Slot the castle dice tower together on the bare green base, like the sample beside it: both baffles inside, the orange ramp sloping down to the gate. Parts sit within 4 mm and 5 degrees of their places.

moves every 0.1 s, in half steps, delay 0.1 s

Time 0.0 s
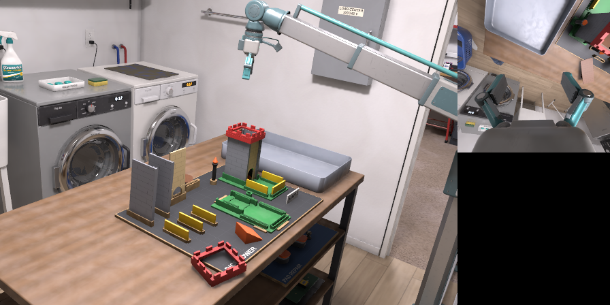C521 R519575635496600500488499401096e544525626

hold
B505500500
B518500500
B534500500
B547500500
B551501500
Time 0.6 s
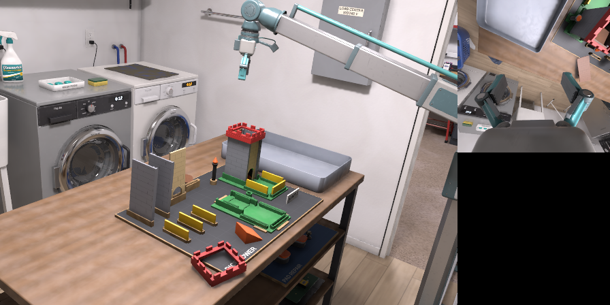C521 R514575627496600499488499401096e540525621

B547501500
B536500500
B519500500
hold
hold
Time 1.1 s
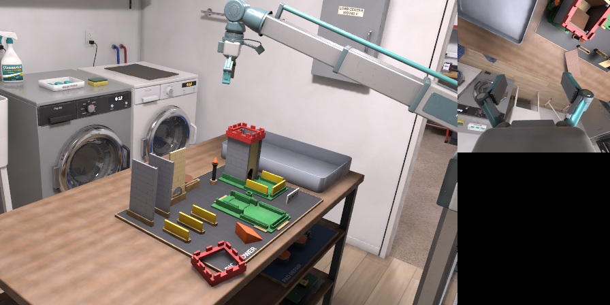C521 R502575611496600500488499401096e527525603

hold
hold
hold
hold
hold
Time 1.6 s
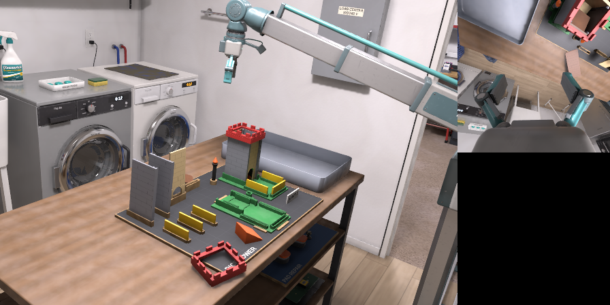C521 R503575612496600500488499401096e528525603

R498500496500498500497
R498504478502486502500
R497510453506472505491
R493524421509452507500
R489538394513436507493
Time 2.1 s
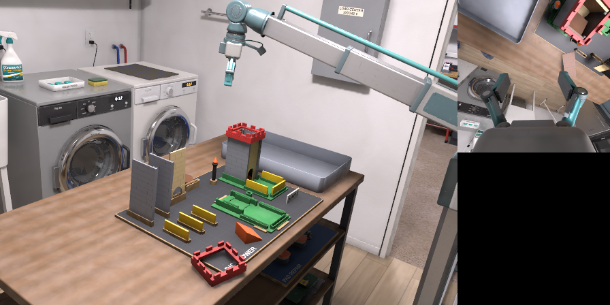C521 R503576607494600501498501400087e528525600

R489550378515426508500
R488558370517420508492
R488560368519418508500
R488562366521418506492
R488562366522420504500
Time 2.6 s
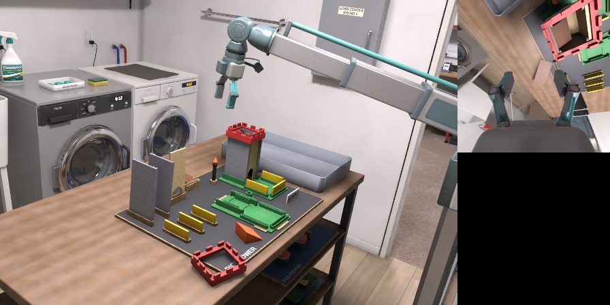C521 R500587581486599508552514415073e531535574

R488562366524420505492
R488564368524420503500
R488564368526420503492
R488564368528420501500
R488564366530420499492
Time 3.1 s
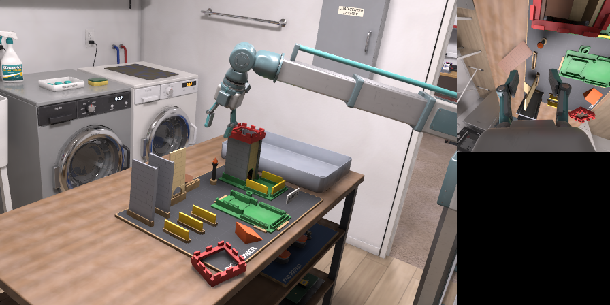C521 R498601552477596515589527463054e535549545

R488564366532422497500
R488564366532422497492
R488564366533424496500
R488566368535424494492
R486566368537426494500
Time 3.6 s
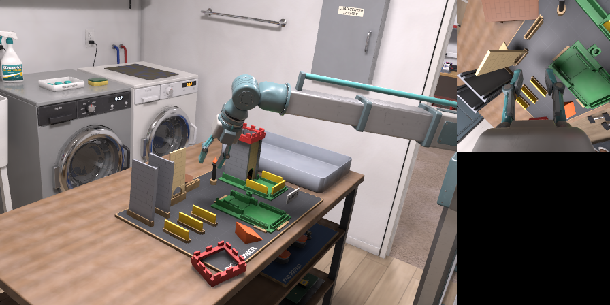C521 R495615523468592522593526525040e538563516

R486568370537426492493
R486568374537428492500
R486566384535434492497
R486560408529448493500
R487548436521464494500
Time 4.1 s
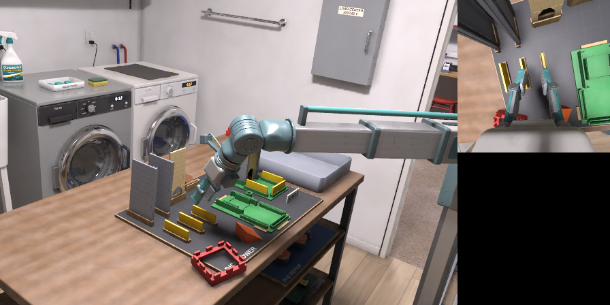C521 R492630496460587528567507574027e539579489

R492530467512480497500
hold
hold
R500500500
hold
hold
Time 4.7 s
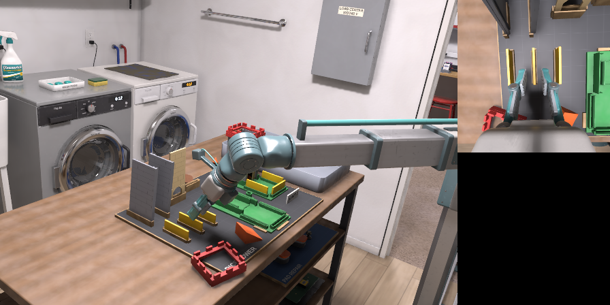C521 R491635490458586529557500582027e539585480

R491516507
R485530512
R480542516500500498500
R480540514
R487526509
R494512503
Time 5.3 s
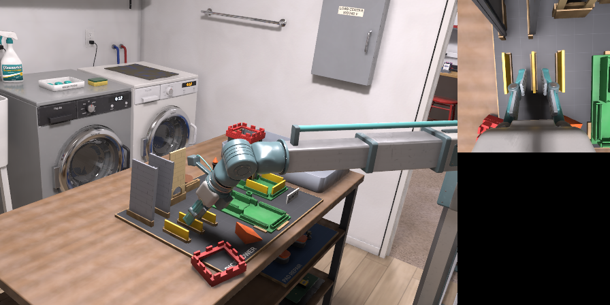C521 R488640492458586529557500582027e536590482

hold
R500500500500500500473
R500500500
hold
hold
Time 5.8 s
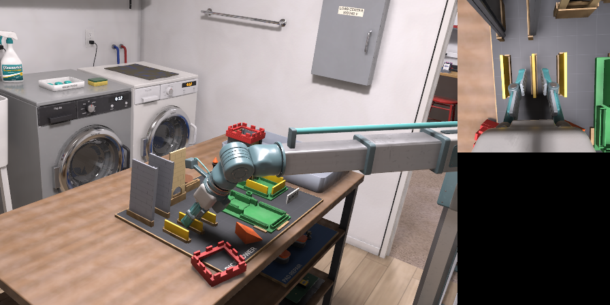C521 R487642493458586529557500582024e535591483

hold
hold
hold
hold
R500480500
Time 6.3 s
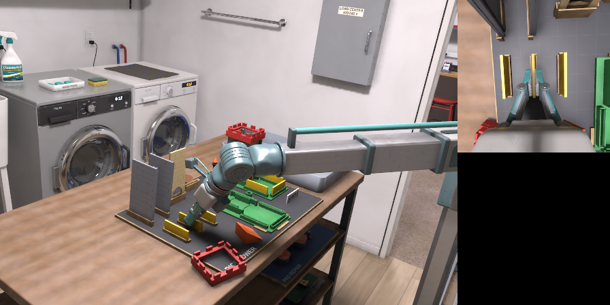C521 R487642493458586529557500582004e535591483

R506456503
R525428513
R551418528
R587432550
R614458565
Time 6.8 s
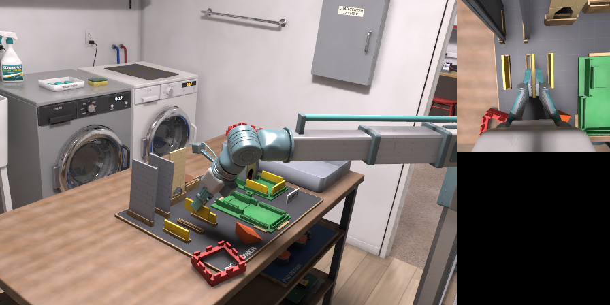C521 R492630496458586529557500582004e538583484

R633488575
R638506577
R638516577
R636520577
R631522575
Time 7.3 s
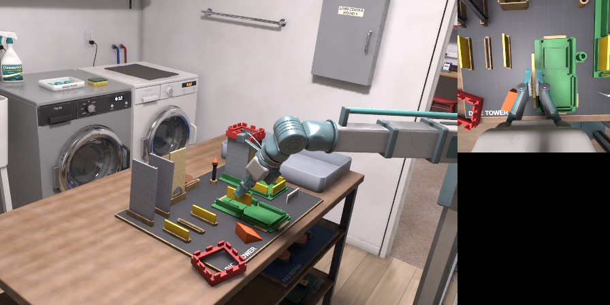C521 R521629511458586529557500582004e566579499

R621526568
R595530553
R566532537
R536522520
hold
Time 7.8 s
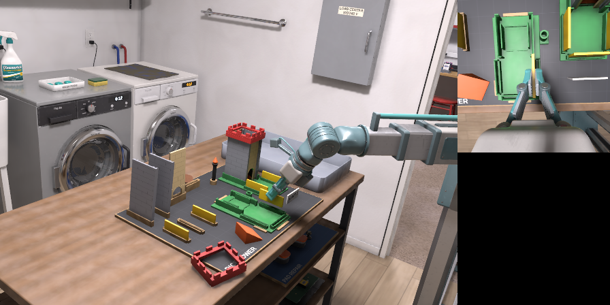C521 R542635524458586529557500582004e590584511

hold
hold
R500512500
R502522502
R502530502
R500528502
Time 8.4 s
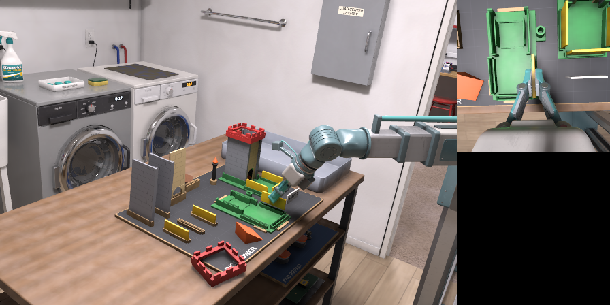C521 R543637524458586529557500582004e592587512

R500520500
hold
hold
R500504500500500500515
hold
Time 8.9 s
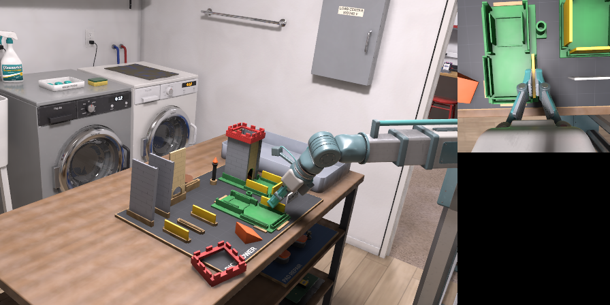C521 R543640525458586529557500582004e592590512

hold
R500500500
hold
hold
hold
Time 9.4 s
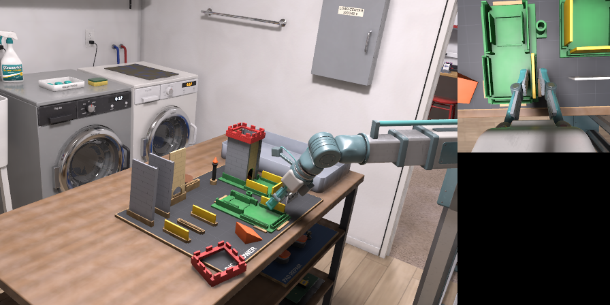C521 R543641525458586529557500582021e592590512

hold
R509480493
R518458486
R522422478
R513402473
R470418461
R421454451500500500503
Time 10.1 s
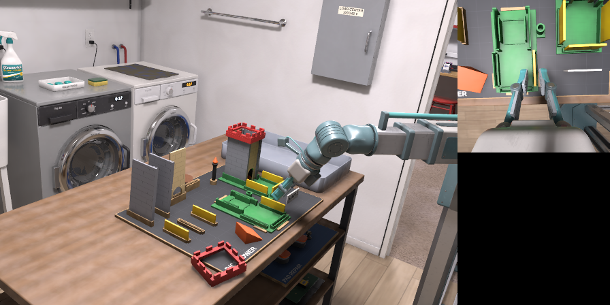C521 R546630521458586529557500582021e595581509

R381492445
R365516443500500500504
R363526443
R363530445
R369530448
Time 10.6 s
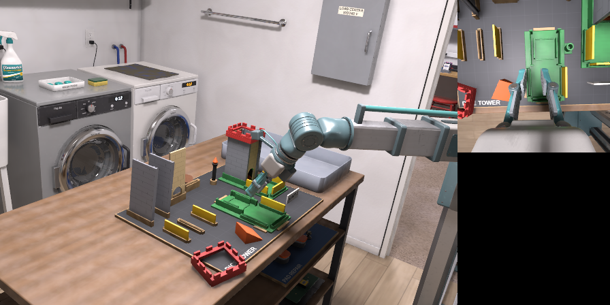C521 R524626510458586529557500582026e572578499

R380530455
R407530470
R435532485
R466522496
hold
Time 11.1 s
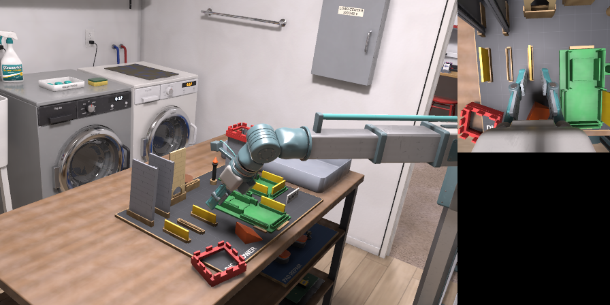C521 R500633502458586529557500582026e548584491

R498502500
hold
hold
R491516505
R483532510
R478542514
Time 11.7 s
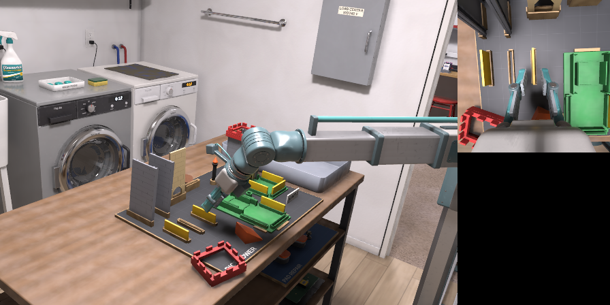C521 R499635502458586529557500582026e547585491

R481540512
R487526509
hold
hold
R500500500500500500474
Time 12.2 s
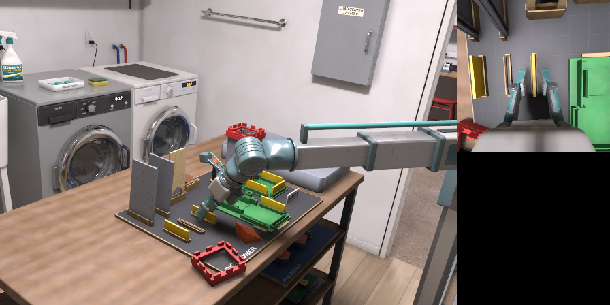C521 R495642504458586529557500582026e543591493

hold
hold
hold
hold
hold
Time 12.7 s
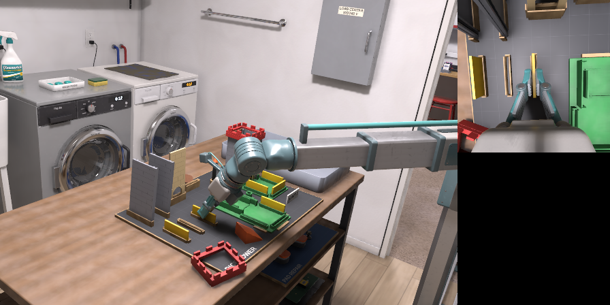C521 R495642504458586529557500582005e543591493

hold
R500500500
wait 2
R500482500
R506462501
R532446501
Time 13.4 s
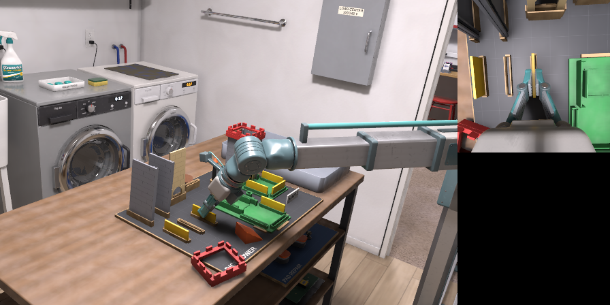C521 R495641504458586529557500582004e543591493

R564444501
R602460501
R627478502
R633496502
R624506503
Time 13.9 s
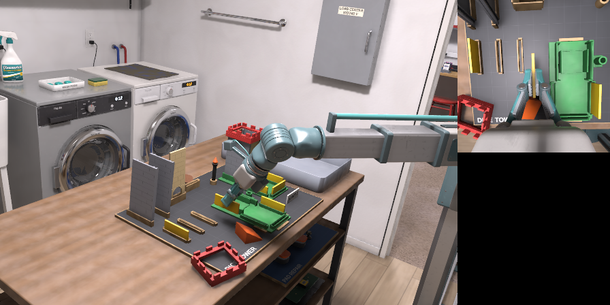C521 R513632504458586529557500582004e558583494

R596518502
R564524503
R532520501
R512512499
hold
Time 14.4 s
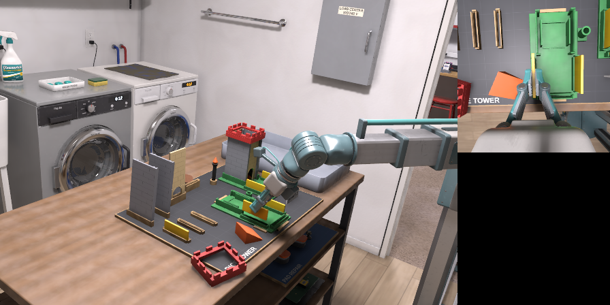C521 R529635505458586529557500582004e577585495

hold
R500500500
hold
R500504500
R500516500
R500524500
R500530500
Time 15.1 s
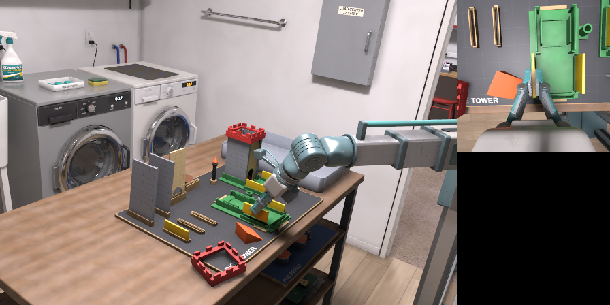C521 R530637505458586529557500582004e577586495

R500524500
hold
hold
hold
R500502500500500500515
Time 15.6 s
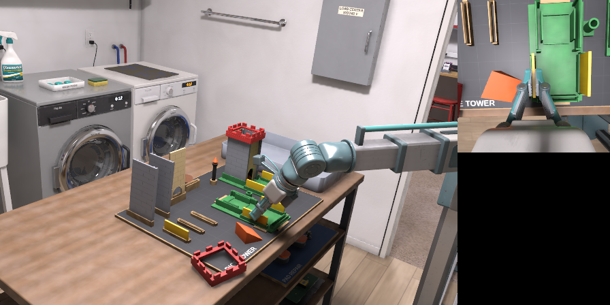C521 R530640505458586529557500582004e577590495

hold
hold
hold
hold
hold
R511480493
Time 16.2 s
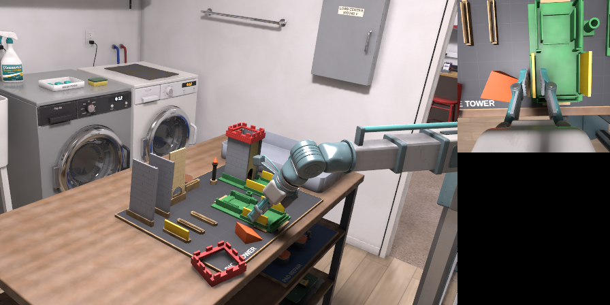C521 R530641505458586529557500582021e577590495

R518458486
R513424473
R492406461500500500503
R449418448500500500503
R408446436
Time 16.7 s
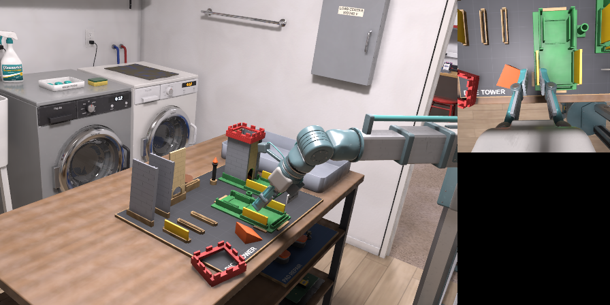C521 R531628500458586529557500582021e579581491

R379480430
R367502431
R362514435
R364522437502500502503
R371532446
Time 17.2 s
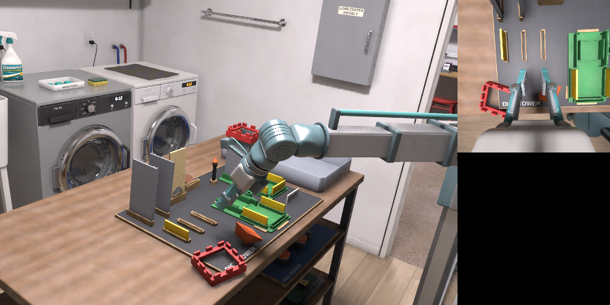C521 R504625486458586529557500582025e555576478

R384542457
R412544476
R441542492
R470528501
R488514503
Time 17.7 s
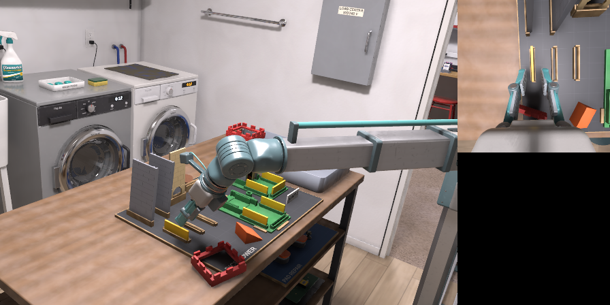C521 R484634479458586530557500582027e532584470

hold
hold
hold
R491516505
R483532510
R478542514
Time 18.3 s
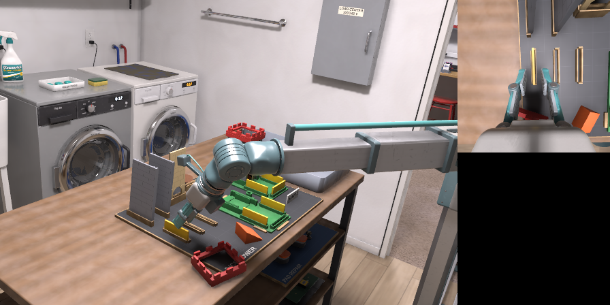C521 R483635479457585530557500582027e531586470

R480540514
R487526511
hold
R498504502
R500502500500500500473
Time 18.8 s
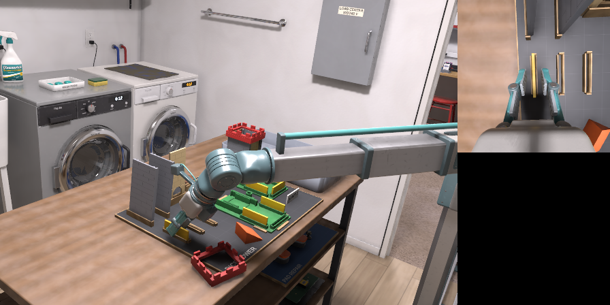C521 R479642482458585530557500582027e527592472

hold
R500500500
hold
hold
hold
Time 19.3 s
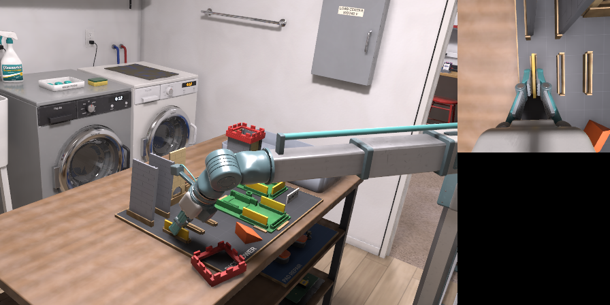C521 R479642482458585530557500582004e527592472

hold
hold
R502480500500498498500
R510462503498494496500
R536448516499476492500
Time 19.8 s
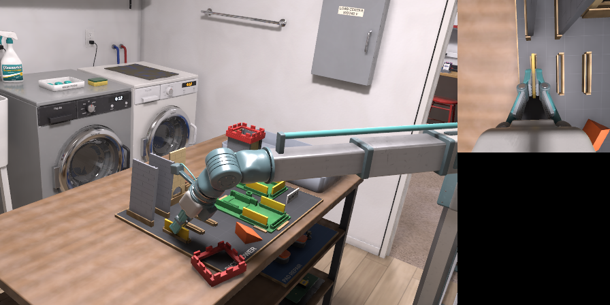C521 R479641481458586530557499582004e527591472

R567448527498458486500
R596452539496438481500
R610454544496428481500
R616456547494422483500
R618456547493420487500
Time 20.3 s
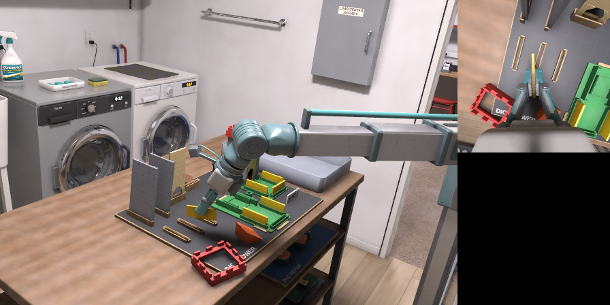C521 R496630488460591512522497597004e541580485

R616456547493420493500
R616456547494420497500
R616456545494420501500
R618456545491420505500
R618456547491420511500
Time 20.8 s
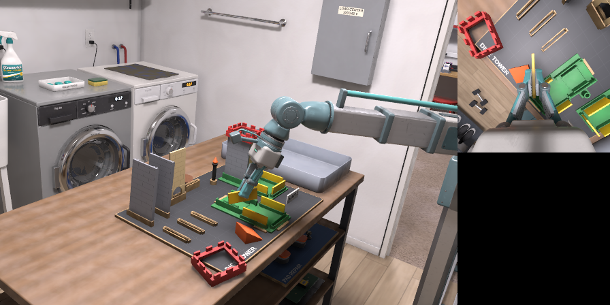C521 R521620498464592484464502593004e564570508

R616462547490422515500
R608496544490428517500
R593536536490438517500
R560578523493458511500
R531602511497478506500
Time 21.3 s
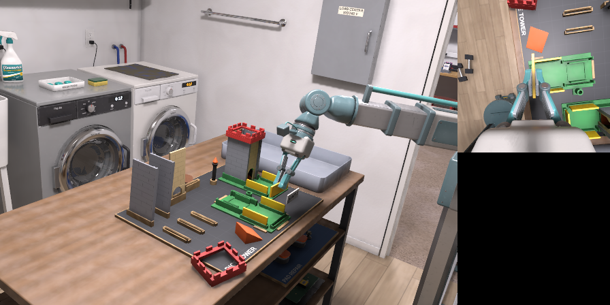C521 R544619508469586460422501562004e585570529

R508596503
R502576500
R500544500
hold
hold
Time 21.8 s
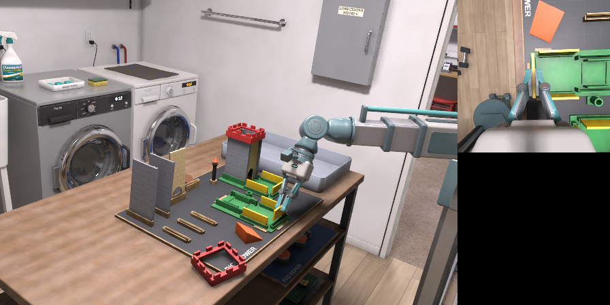C521 R547635508470585457418500557004e588585532

hold
hold
R500510502
R500520502
R500528502
R500528500
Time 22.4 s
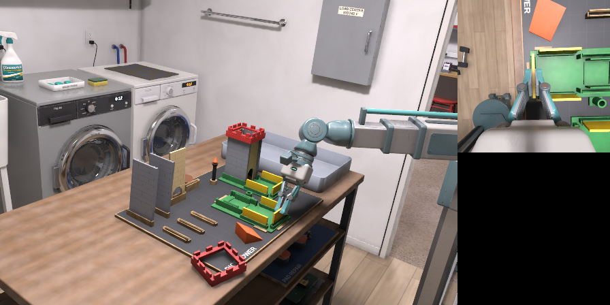C521 R547638509471586457418500557004e588587532

R500520500
hold
hold
hold
R500502500500500500515
hold
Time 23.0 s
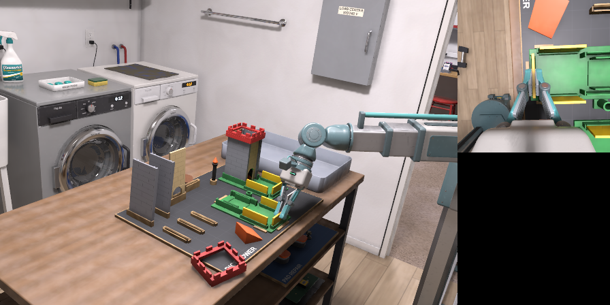C521 R547641509470585457418500557004e588590533

hold
hold
hold
hold
hold
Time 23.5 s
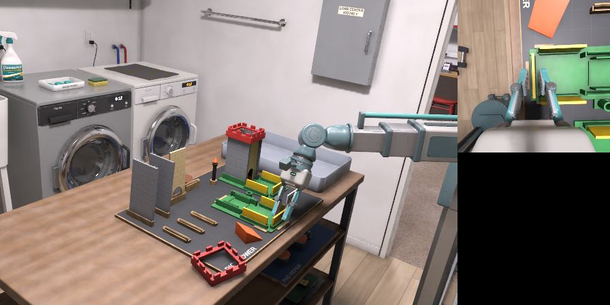C521 R547641509470585457418500557021e588590533

hold
hold
hold
hold
R502496502
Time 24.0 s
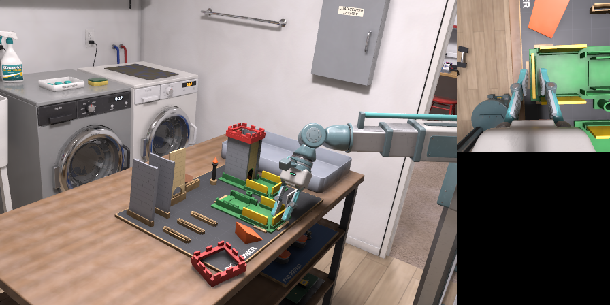C521 R547641509470585457418500557021e588590533

R505482509
R510462517500500500507
R510440519500506500500
R501426510502514498526
R472438477502530498500
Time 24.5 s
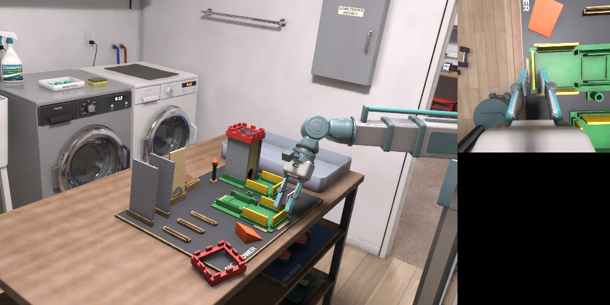C521 R548634511470585458419500559024e590586534

R442462441502542498537
R419482417502550498500
R413490410502550500523
R417504416500544502500
R425520428498536502500
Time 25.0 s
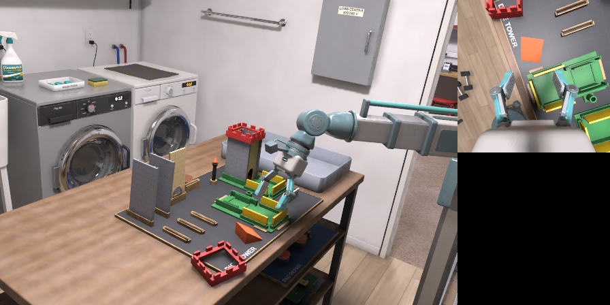C521 R535627498460587471441500581075e584578519

R441534447498524502500
R459536467
R479528486
hold
hold
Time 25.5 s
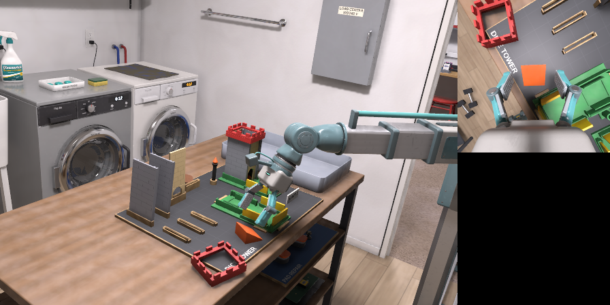C521 R524633489455586476453500588076e575583507

hold
R492516495
R483532490
R477542487
R479540488
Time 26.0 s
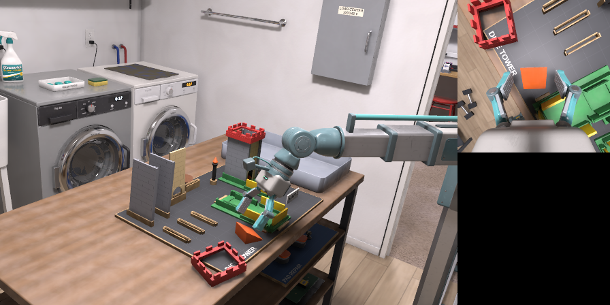C521 R523636488455586476453500588076e573585506

R487528493
hold
hold
R500500500500500500460
R500500500500500500460
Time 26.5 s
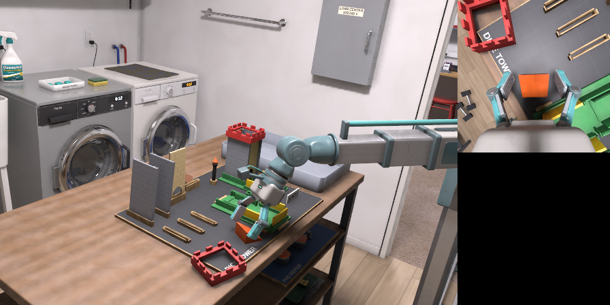C521 R520641487455586476453500588076e570590505

R500500500500500500460
R500500500500500500460
R500500500500500500460
R500500500500500500490
R500500500500500500490
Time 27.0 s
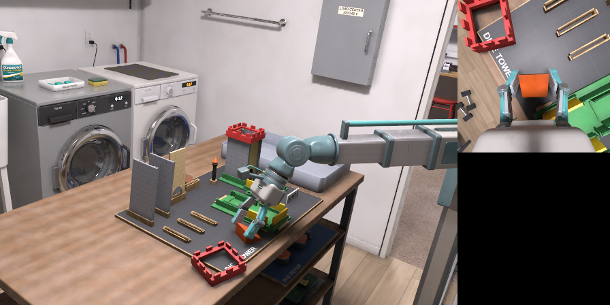C521 R520641487455586476453500588054e570590505

R500500500500500500490
hold
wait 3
R500496500
R500476500
R500450504500502500500
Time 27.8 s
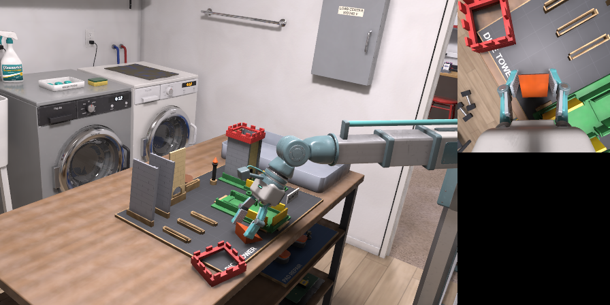C521 R520641487455586476453500588054e570590505

R498418518500512496500
R494404540501526492500
R488424569503548490500
R484460595503568490500
R480488610503580492500
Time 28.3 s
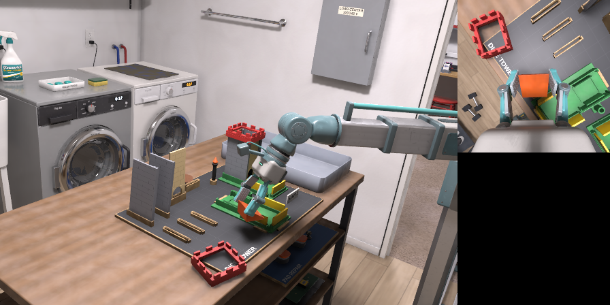C521 R520626492456588482465501594054e569576507

R479498616503584494500
R479500618504584500500
R481502617506584505500
R482514611505580509500
R483528601505572513500
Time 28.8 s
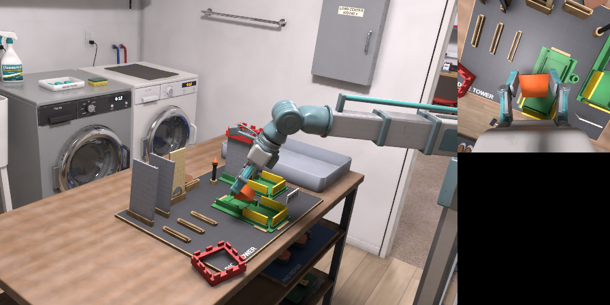C521 R515624517456589512525500597054e565574513

R488544571505552511500
R494552540503530506500
R498538516
hold
hold
